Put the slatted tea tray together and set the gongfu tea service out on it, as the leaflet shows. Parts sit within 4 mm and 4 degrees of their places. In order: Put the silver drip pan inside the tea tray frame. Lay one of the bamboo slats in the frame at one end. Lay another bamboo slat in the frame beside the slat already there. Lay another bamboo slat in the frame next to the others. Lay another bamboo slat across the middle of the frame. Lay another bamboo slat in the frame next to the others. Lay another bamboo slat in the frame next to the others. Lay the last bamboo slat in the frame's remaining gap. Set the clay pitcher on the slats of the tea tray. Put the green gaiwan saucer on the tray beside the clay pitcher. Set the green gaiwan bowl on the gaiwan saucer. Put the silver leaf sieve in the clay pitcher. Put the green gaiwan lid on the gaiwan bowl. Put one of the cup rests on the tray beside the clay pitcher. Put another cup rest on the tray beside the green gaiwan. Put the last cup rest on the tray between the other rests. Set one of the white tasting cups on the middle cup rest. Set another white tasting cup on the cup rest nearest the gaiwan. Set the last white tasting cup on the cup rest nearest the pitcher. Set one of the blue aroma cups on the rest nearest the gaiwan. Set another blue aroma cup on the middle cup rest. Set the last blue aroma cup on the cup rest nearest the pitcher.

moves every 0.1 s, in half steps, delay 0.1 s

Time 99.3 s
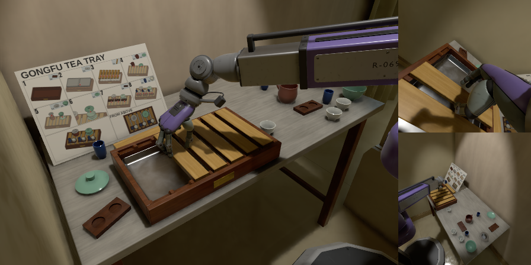C535 R483623404501600499417501445045t515518622i524577623m506579623r493529565l484531556e527568414

Rm498500500
Ri498501500
R502494501t500495500i501503500m501503500r499502509l499500510
R502480501t500492500i501507500m502506500r499502510
R500468506500504500500t500489500i502510500m502509500
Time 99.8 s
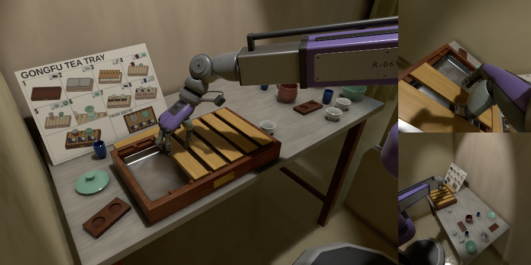C535 R483622404501600499417500445046t515518622i522579623m505579623r492529567l484531558e527567414

R493468515499516502500t500490500i501509499m501509500r500501504l499501504
R482478527499528502500m500506500r500501503
R477488533500536500500l500501502
R476494535503540500500l500501504
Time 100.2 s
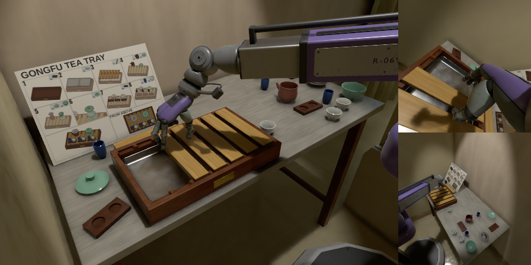C535 R481617407501600498411500454069t514506622i524589623m507590623r492531576l482531567e527563415

R474496536502540501500
R474496536502540501500
R473496538502542501500
R474494536502542501500
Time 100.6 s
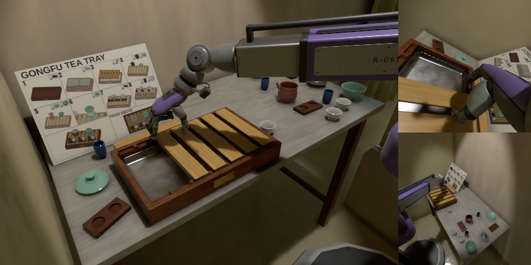C535 R476616414501600498402500481070t514505622i524590623m506590623r492532578l482532570e525562415

R474494536502540501500
R476496537502540501500
R476496537503540500500
R474496536503542500500
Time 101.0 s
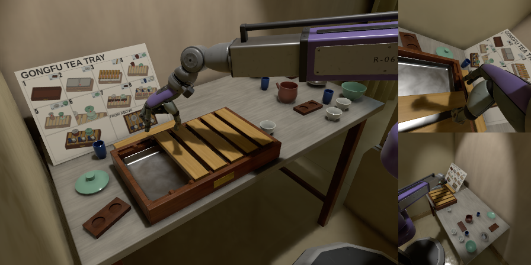C535 R470616422500600498400500510070t514505622i524590623m506590623r492532578l482532570e521562415

R474494536503540500500
R474496536502542501500
R474496536502542501500
R474496536502540501500
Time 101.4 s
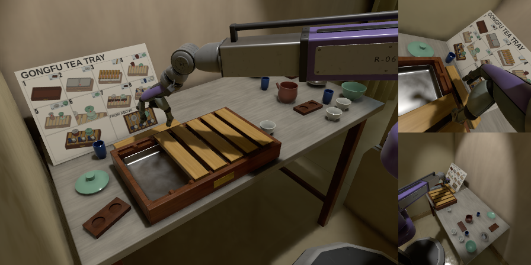C535 R464616430500600499408501538070t515505622i524590623m506590623r492532578l482532570e515562415

R474496536503540500500
R474496536503542500500
R474498536503542500500
R476504535501538498500
